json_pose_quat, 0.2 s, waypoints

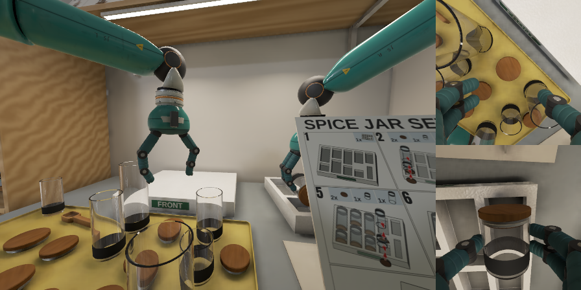R 531 -297 101, 12 -2 -99, 21 98 0, 51, tips 0 -37 145, 12 31 146, -12 31 146. L 528 48 149, 0 1 -100, 40 -92 -1, 72, tips 0 45 146, 12 -44 146, -12 -44 147. Base. Camera 187 -13 236, 99 -14 -8, -14 -99 0
{"right": {"position": [0.531, -0.297, 0.101], "rotation": [0.060, 0.105, 0.993, -0.006], "gripper": 0.051, "thumb": [0.000, -0.037, 0.145], "index": [0.012, 0.031, 0.146], "middle": [-0.012, 0.031, 0.146]}, "left": {"position": [0.528, 0.048, 0.149], "rotation": [0.007, -0.979, -0.204, 0.000], "gripper": 0.072, "thumb": [0.000, 0.045, 0.146], "index": [0.012, -0.044, 0.146], "middle": [-0.012, -0.044, 0.147]}, "base": [0.000, 0.000, 0.000]}

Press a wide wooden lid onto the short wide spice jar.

{"right": {"position": [0.527, -0.296, 0.089], "rotation": [0.061, 0.106, 0.992, -0.005], "gripper": 0.036, "thumb": [0.000, 0.002, 0.130], "index": [0.012, -0.004, 0.133], "middle": [-0.012, -0.002, 0.134]}, "left": {"position": [0.528, 0.048, 0.094]}}
